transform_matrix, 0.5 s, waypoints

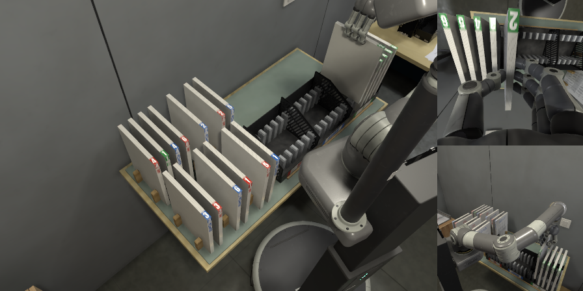R 525 -325 404, -2 8 -100, -31 95 8, 10, tips 0 -18 175, 30 15 178, 0 15 178, -30 15 177. Base. Camera -269 612 1261, 53 -23 -82, -42 -91 -2
matrix: -0.951 -0.309 -0.023 0.525 -0.310 0.948 0.078 -0.325 -0.002 0.081 -0.997 0.404; gripper: 0.010; thumb: 0.000 -0.018 0.175; index: 0.030 0.015 0.178; middle: 0.000 0.015 0.178; ring: -0.030 0.015 0.177
base: 0.000 0.000 0.000

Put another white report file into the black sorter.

matrix: -0.951 -0.309 -0.021 0.525 -0.310 0.948 0.075 -0.324 -0.003 0.078 -0.997 0.338; gripper: 0.000; thumb: 0.000 0.003 0.166; index: 0.030 0.005 0.174; middle: 0.000 0.005 0.173; ring: -0.030 0.005 0.174
